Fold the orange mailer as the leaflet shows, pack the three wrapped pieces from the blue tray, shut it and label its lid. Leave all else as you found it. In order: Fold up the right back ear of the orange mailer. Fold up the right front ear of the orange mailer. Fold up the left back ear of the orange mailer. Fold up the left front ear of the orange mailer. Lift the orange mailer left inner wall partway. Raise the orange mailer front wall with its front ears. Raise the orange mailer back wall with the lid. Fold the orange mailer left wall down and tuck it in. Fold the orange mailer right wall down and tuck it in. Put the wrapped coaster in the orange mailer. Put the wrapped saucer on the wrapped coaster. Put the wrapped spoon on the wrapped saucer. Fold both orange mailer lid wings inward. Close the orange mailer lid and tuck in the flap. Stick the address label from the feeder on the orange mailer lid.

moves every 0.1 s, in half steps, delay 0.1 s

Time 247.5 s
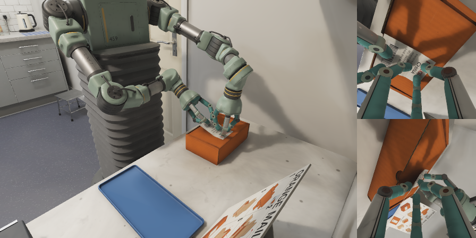C529 R530610442563554445541416465021t500481647i516509647m484509647e442578426 L544614430490599509594507533022t500519646i517490646m483491646e544550495

R480496516 Lm494497503
R480494516 L497512503t500509504
R485496510t500499500 Lt500509504
R485498510
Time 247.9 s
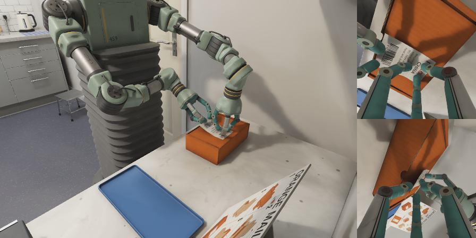C529 R527610444563554445541416464020t500482647i516509647m484509647e442578426 L544614430490599508594507533023t500519646i517490646m483491646e544550495

R482496514
R476494520 Lt500509503m495496502
R467488526
R462476530504500505500
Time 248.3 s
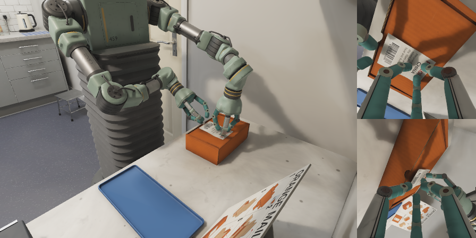C529 R524610446563554445541416464021t500481647i516509647m484509647e442578426 L544614430490599508594507533023t500519647i517490646m483491647e544550495

R457460527509500512500
R449444502515500518500 Lt500510503
R440434472517500521500
R432430436519500523500 Lm495495502
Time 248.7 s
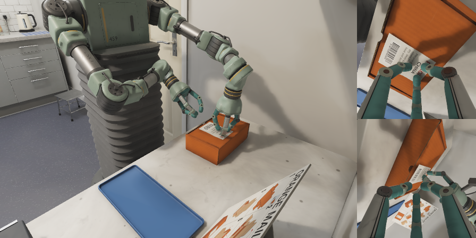C529 R518604450560560448546420460021t500481647i516509647m484509647e443575424 L544614430490599508594507533023t500519646i517490646m483491646e544550495

R429432416517500521500 Lt500509503m495495503
R432438413516500520500
R439446421515500516500
R451456435511500513500
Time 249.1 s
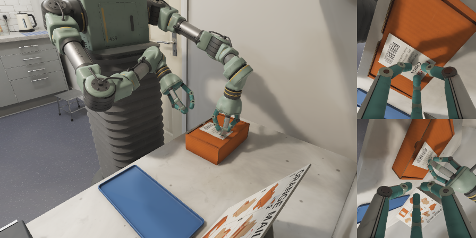C529 R507595438553571454554430453021t500481647i516509647m484509647e438567410 L544614430490599508594507533023t500520646i517490646m483491646e544550495

R463466450509500512500
R477478468 Lm496494503
hold
Lt500508503
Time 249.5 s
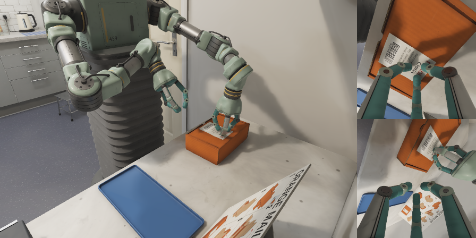C529 R501590431549576458558435450021t500481647i516509647m484509647e432562402 L544614430490599508594507533023t500520646i517490646m483491646e544550495

hold
Lm496493503
Lt500507503
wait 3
R502500499 Lm495493503
hold
hold
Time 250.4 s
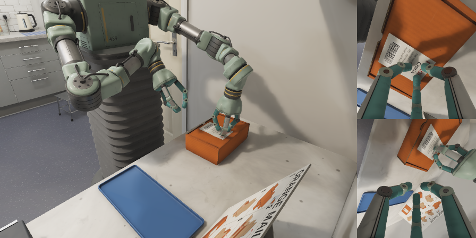C529 R501590430549576458558436450021t500481647i516509647m484509647e431562401 L544614430490599508594507533023t500519646i517490646m483491647e544550495

Lt500507503m496492503
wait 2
Rt500492500i507504500m493504500 L497488503t500516503i507496500m487488502
Rt500484500i515508500m486508500 L496468506500502500500t500527502i515491500m477483501
Rt500477500i521512500m480512500 L494464511499514498500t500531500i515491500m473483499
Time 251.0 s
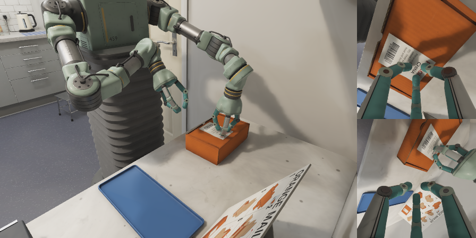C529 R502590430549576458558436450024t500479647i517510647m483510647e431562402 L544614430490599508594507533026t500521647i518490647m482488647e544550495

Rt500475500i523513500m477514500 L491466514494526496500t500518498m486494498
Rt500479500i520511500m480512500 L486478520492538495500t500498499m500504499
L485486521491544493500t500491500m506507500
L485490523491546493500t500491500m506506500
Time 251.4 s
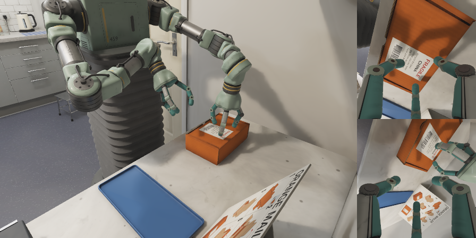C529 R502590430549577458558436450082t500450647i542524647m458524647e431562401 L543609431492599507597506523072t500548647i533481647m460475647e547548498

L485492521491546493500
R498498501 L485492521491546493500
L485496521491544493500
L486506518492536495500
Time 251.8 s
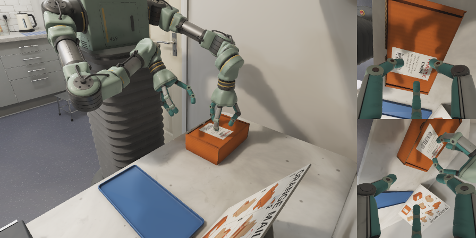C529 R502590430549577458558436450095t500445647i548527647m452528647e431562402 L541608434497600504600503499062t500539647i533481647m466481647e549549502

L491518514494526496500
L495526508
L495530504
L496530501
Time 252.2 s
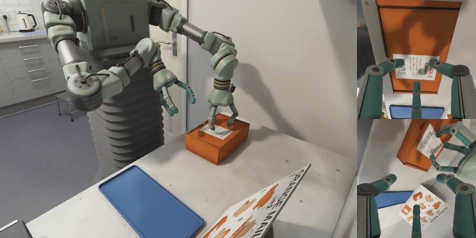C529 R502590430549577458558436450095t500445647i548527647m452528647e431562402 L540611436500600500598500482061t500539647i533481647m466481647e549552506

L496528501
L498520501
L496506501
L496488501
